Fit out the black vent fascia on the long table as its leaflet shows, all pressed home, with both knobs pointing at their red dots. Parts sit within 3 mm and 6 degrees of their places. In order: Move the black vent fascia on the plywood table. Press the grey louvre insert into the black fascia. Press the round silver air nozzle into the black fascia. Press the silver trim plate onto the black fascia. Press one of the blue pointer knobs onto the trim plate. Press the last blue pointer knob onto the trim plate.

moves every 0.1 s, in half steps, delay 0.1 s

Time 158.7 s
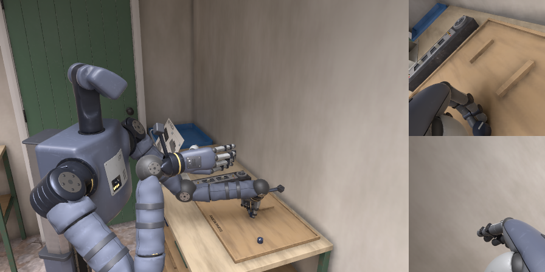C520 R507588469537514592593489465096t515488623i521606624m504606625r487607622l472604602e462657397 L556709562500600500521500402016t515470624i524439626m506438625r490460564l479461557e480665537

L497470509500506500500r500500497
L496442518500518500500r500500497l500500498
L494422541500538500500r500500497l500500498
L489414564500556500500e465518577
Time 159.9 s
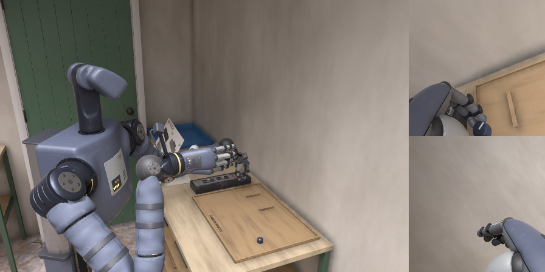C520 R507588469537514592593489465096t515488623i521606624m504606625r487607622l472604602e462657397 L547686611499600499421499439016t515470624i523439626m506439625r490459557l478459551e455666579

L480504619499564499500
L480510617499564499500r500499499
L481528601500556497500
L486544578500544497500
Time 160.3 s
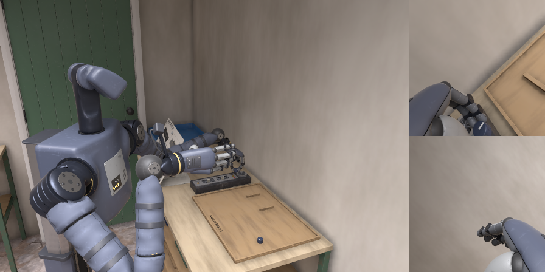C520 R507588469537514592593489465096t515488623i521606624m504606625r487607622l472604602e462657397 L543687637499600500401499484016t515470624i523439626m506439625r490458556l478458551e451654596

L491544550499530499500
L494530527500518500500
L496516510
L497504503500502500500
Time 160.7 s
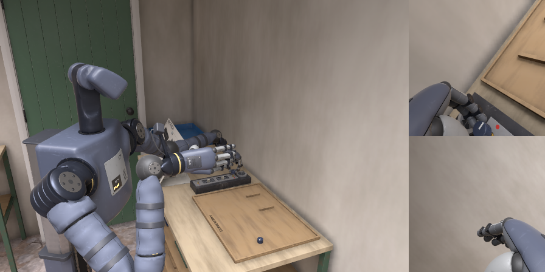C520 R507588469537514592593489465096t515488623i521606624m504606625r487607622l472604602e462657397 L541695646500600499400500504016t515470624i523439626m506439625r490457556l478458551e457645599

hold
L500500500
hold
L497506497497500497500
L494510497494502494500
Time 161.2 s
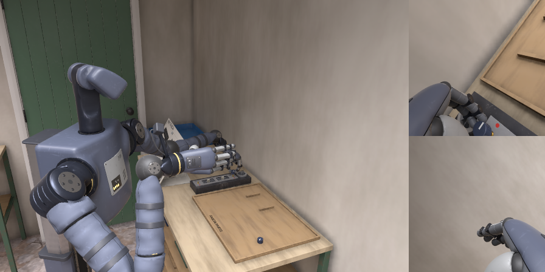C520 R507588469537514592593489465096t515488623i521606624m504606625r487607622l472604602e462657397 L541696646500600499400500505016t515470624i523439626m506439625r490457556l478458551e458645599

L497510500
L501508501
L503508503
L503506503499500501500
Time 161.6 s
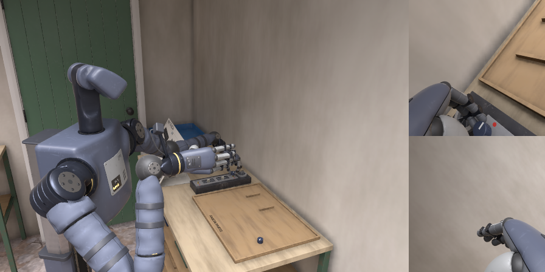C520 R507588469537514592593489465096t515488623i521606624m504606625r487607622l472604602e462657397 L540698646503600496400503506016t515470624i523439626m506439625r490457556l478458551e458645599

L501506501
L499506499
L499506499
L499504499
